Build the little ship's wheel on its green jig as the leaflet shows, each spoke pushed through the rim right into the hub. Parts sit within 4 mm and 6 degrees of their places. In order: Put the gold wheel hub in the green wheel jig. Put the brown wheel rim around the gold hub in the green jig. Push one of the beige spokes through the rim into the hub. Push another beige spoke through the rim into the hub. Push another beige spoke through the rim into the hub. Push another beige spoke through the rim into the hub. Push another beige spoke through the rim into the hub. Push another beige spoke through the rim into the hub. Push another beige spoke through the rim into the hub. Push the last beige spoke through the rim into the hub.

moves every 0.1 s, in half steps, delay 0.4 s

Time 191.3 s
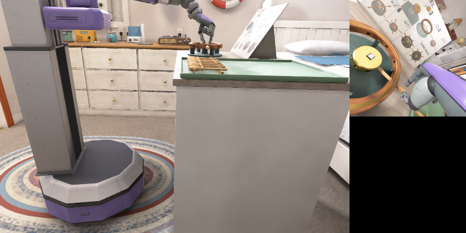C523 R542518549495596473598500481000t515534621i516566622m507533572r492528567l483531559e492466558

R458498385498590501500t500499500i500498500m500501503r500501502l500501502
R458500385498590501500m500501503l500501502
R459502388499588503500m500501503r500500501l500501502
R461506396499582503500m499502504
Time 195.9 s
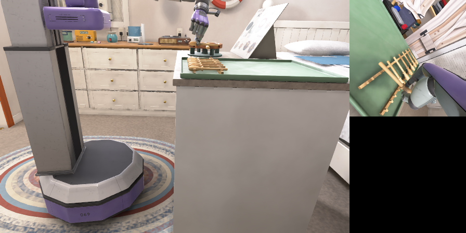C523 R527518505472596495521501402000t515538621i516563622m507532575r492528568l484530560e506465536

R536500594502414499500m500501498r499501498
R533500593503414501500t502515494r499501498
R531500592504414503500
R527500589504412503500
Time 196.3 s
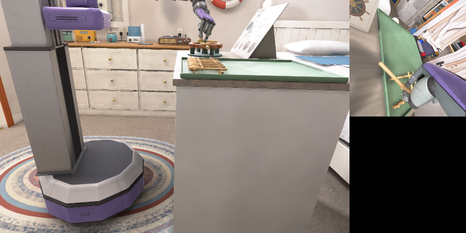C523 R536517523478596481571503430000t515538622i516562622m507532571r492528565l483531557e499464548

R524500588503412501500
R524500587503412501500
R521500586503414501500
R515500584503414501500
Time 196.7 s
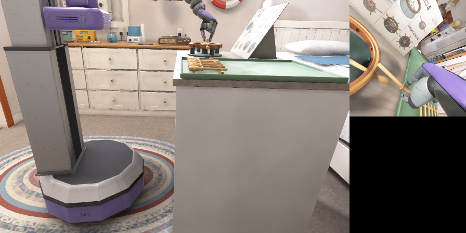C523 R543517542490595472598505483000t515537622i516561622m507533570r492529564l483531557e495464553

R513500583503412501500
R510500582501414502500
R507500581501414502500
R504498583501412502500
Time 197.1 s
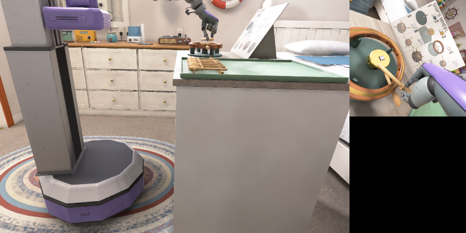C523 R548517560506595470590507543000t515537622i516561622m507533570r492529564l483531557e497464555

R501498582501412502500
R500498580501412502500
R498500580501414502500t503516493i501488497
R496500581500414500500
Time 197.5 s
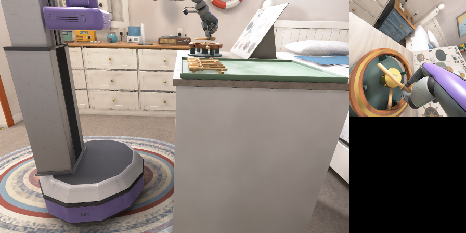C523 R551517577521595478549509586000t515537622i516561622m507533570r492529564l483531557e506463558

R495500579500414500500
R494498577500412500500
R494498577498412501500
R494500577498412501500
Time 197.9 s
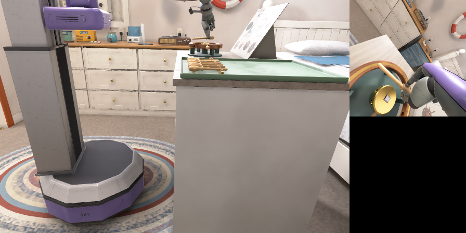C523 R551517594530595492491511599000t515537622i516561622m507533570r492529564l483531557e519463567

R494500577500412500500
R495500574500414500500
R496500572500416500500
R498512562500428500500
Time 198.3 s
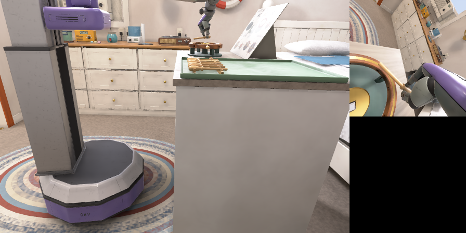C523 R550517611530595510436513576000t515537622i516561622m507533570r492529564l483531557e533463582

R497532547500446500500
R497542529500466500500
R497542513500484500500
R498528501
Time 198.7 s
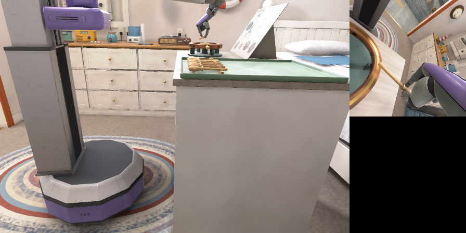C523 R548517627520595525404513526000t515537622i516561622m507533570r492529564l483531557e543464602

hold
hold
hold
hold
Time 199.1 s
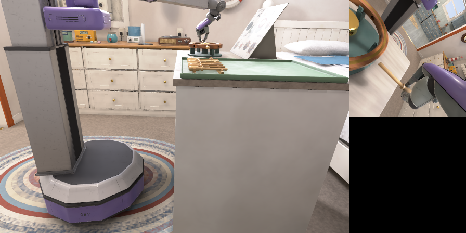C523 R548526633514595529401513505000t515537622i516561622m507533570r492529564l483531557e545471609

Rl501500503
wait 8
R499498498494500501500
R501498497489502501500
R499496494489502501500
R499496489493502499500
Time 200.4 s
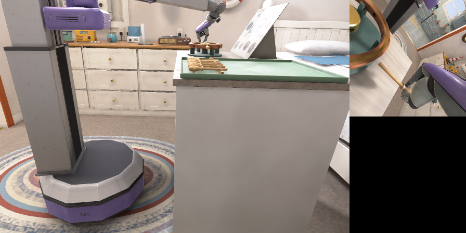C523 R548527632515595529401513506000t515537622i516561622m507533570r492529565l483531558e545471609

R498498487
R498498483
R496498475
R496498466
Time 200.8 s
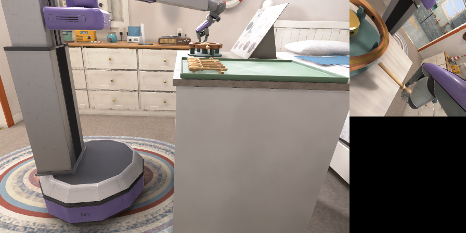C523 R548527632514596523401513506000t515537622i516562622m507533570r492529565l483531558e546471611

R496498457
R496498448
R495498446
R495498451
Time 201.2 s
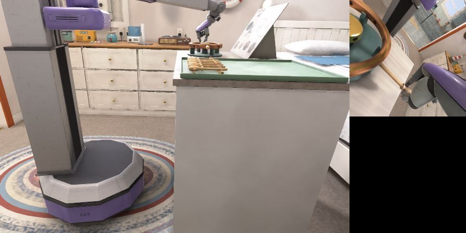C523 R548527628515596522401514506000t515537622i516562622m507533570r492529565l483531558e545471607

R496496466
R497496477
hold
R499498494
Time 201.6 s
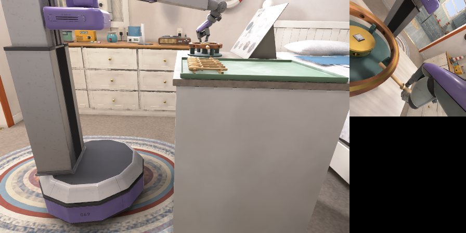C523 R548527618515596522401514506000t515537622i516562622m507533570r492529565l483531558e544471598

hold
hold
hold
R498498496
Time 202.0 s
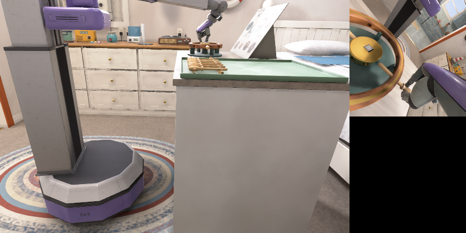C523 R547527614515596522401514506000t515538622i516562622m507533570r492529565l483531558e544471596

R499498494498502501500
R499498489
R500498487
R498496483
R497496481
R496498479
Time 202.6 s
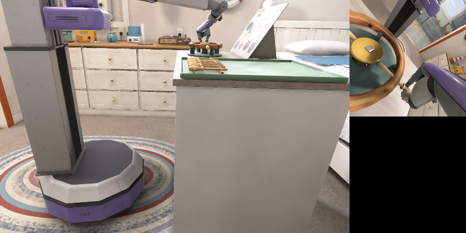C523 R548527613514597521401513507000t515538622i516562622m507533570r492529565l483531558e544471595

R498498483
R499498489
hold
R498498496
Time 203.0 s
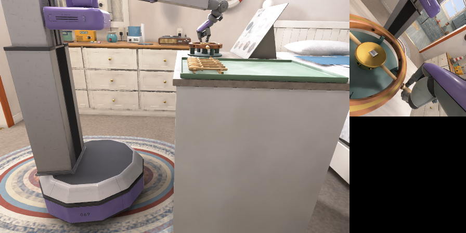C523 R547527610514597521401513507000t515538622i516562622m507533570r492529565l483531558e544471592

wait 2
Rt501508497i501494499r500500499l500500501
R497498495t501500500i500499500r500500499l499500500
Rt500499500i500501500r500500499l501500500
R499494494r499500500l501500500
R499476494500504500500t500500499i500501500r500500501
R498456487500512500500t500499500i500501500r500501500
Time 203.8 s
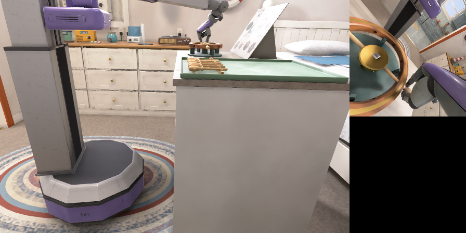C523 R547527609514597521401513507000t515537622i516562622m507533570r492529565l482531558e544471591

R497448472502530499500t500495500i499505500m500500501r500500501l500500501
R497454454502552499500t500492500m500502505r500500503l500501504
R496472435503576501500t500493500m500501510l500500508
R497488423504590503500i500501500m500502512r500499506l501499507
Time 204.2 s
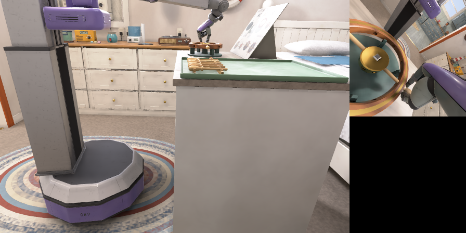C523 R548524608515597520401513509000t515536621i516563622m507533570r492529565l482531558e544467590

R500496415504598503500r500500506l500501507
R503498413503600501500m500502504r499501503l500502506
R502498411504600500500m500501503r499501503
R502498411504598498500r499501502
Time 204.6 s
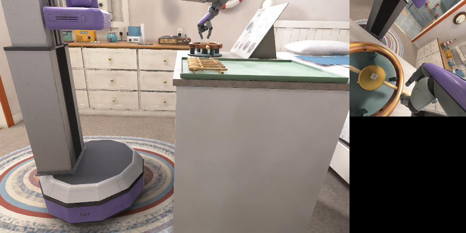C523 R548517598522597514413513548007t515529622i515568622m507534577r492529569l482531563e537462571

R501500410504598498500m499501502r500501502
R501500410503600496500m499501502r500501502
R501498410501600497500l501500501
R500498411501598497500m500500501
